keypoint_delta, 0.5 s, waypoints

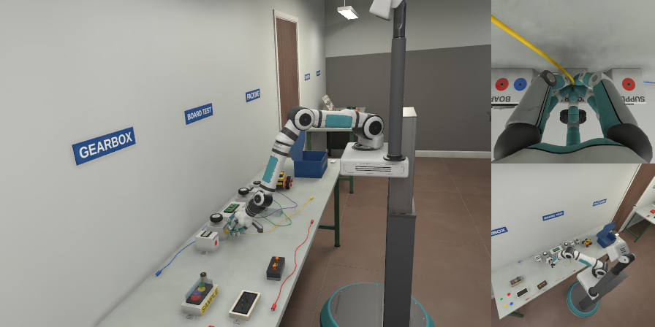R -133 796 1581, -66 71 26, -75 -57 -34, 6, tips 0 -14 146, 14 -4 146, 6 6 143, -5 8 144, -9 -5 144. Base. Camera 843, -2 28 96, 100 8 0

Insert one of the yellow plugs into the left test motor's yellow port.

R486496505495495499503501502t500506497i493502497m499499500r502496498l503503499 B500500500
